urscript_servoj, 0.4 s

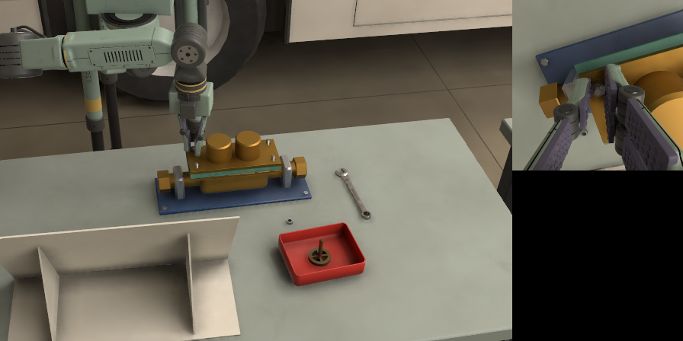R joints 42 112 -66 123 -59 96 -85, 539 160 120, 0 0 -100, 13 99 0, 12. Torso joints 603. Base. Camera 1814 241 1130, -76 3 -65, 2 100 3
servoj([0.7280, 1.9514, -1.1604, 2.1426, -1.0271, 1.6793, -1.4882])
rq_move(229)
set_torso([0.603])
set_base([0.000, 0.000, 0.0000])

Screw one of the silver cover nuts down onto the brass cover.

servoj([0.7416, 1.9742, -1.1713, 2.1434, -1.0165, 1.6543, -0.6540])
rq_move(239)
set_base([0.000, 0.000, -0.0003])
